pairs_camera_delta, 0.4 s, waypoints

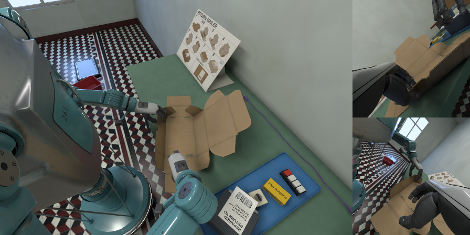R 1 185 571, -1 49 87, -23 -85 48, 49, tips 15 14 124, 21 79 125, 4 79 125. L -73 15 770, 44 54 72, -90 28 34, 18, tips 15 -29 125, 22 -61 126, 4 -63 125. Base. Camera 1467, -2 -61 -79

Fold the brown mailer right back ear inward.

R: position x=+0 y=+0 z=+0 grip=-1 thumb thumb_x=+0 thumb_y=+0 thumb_z=+0 index index_x=+0 index_y=+0 index_z=+0 middle middle_x=+0 middle_y=+0 middle_z=+0 | L: position x=+0 y=+0 z=+0 grip=-17 thumb thumb_x=+0 thumb_y=-9 thumb_z=+0 index index_x=+0 index_y=+10 index_z=+0 middle middle_x=+0 middle_y=+8 middle_z=+0 | base forward=+0 left=+0 turn_left=+0.0
